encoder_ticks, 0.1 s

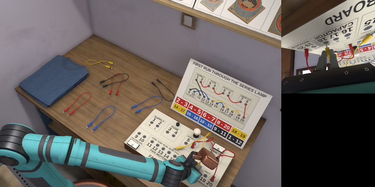R joints 89 -14 124 49 41 -72, 181 -551 93, 51 -55 -66, 73 68 0, 11. Camera -350 -359 1153, 66 6 -75, 9 -100 -1
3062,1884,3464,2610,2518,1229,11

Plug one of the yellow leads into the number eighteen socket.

3068,1880,3470,2609,2523,1224,8
